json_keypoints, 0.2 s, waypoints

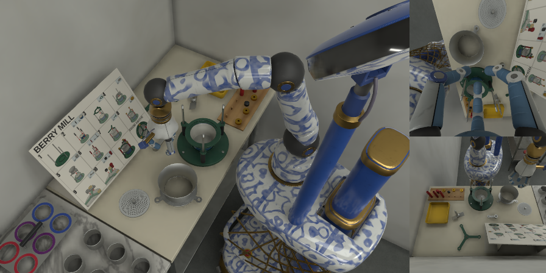R 372 294 238, 0 0 -100, 93 -37 0, 30, tips 0 -23 146, 20 12 147, -20 12 146. Base. Camera -151 710 1222, 38 -44 -82, -75 -66 1
{"arm": {"points": [372.1, 293.4, 358.1, 348.8, 303.1, 238.1, 395.7, 284.6, 238.1], "thumb": [0.0, -23.1, 146.2], "index": [20.0, 11.7, 146.8], "middle": [-20.1, 11.7, 146.2]}, "base": [0.0, 0.0, 0.000]}

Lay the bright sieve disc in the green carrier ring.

{"arm": {"points": [374.0, 300.5, 362.9, 350.7, 310.2, 242.9, 397.6, 291.7, 242.9], "thumb": [0.0, -23.2, 146.2], "index": [20.4, 11.1, 146.3], "middle": [-20.4, 12.0, 146.3]}}
